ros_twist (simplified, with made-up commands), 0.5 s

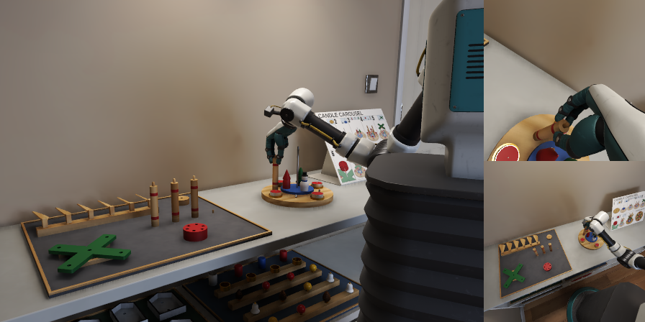R 509 -411 948, -1 1 -100, 81 -59 -1, 13, tips 15 33 124, 24 61 126, 6 61 125, -10 41 57, -22 41 52. Base. Camera 68 797 1205, 42 -89 -20, -90 -43 0

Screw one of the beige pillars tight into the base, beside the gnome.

twist: {linear: {x: 0.002, y: 0.002, z: -0.002}, angular: {x: -0.02, y: -0.01, z: -1.43}}
gripper: {position: 0.000}
thumb: {thumb_x: 0.000, thumb_y: -0.008, thumb_z: 0.002}
index: {index_x: 0.000, index_y: 0.008, index_z: 0.003}
middle: {middle_x: 0.000, middle_y: 0.000, middle_z: 0.000}
ring: {ring_x: 0.000, ring_y: 0.000, ring_z: 0.000}
little: {little_x: 0.000, little_y: 0.000, little_z: 0.000}
cmd_vel: {linear: {x: 0.000, y: 0.000}, angular: {z: 0.000}}
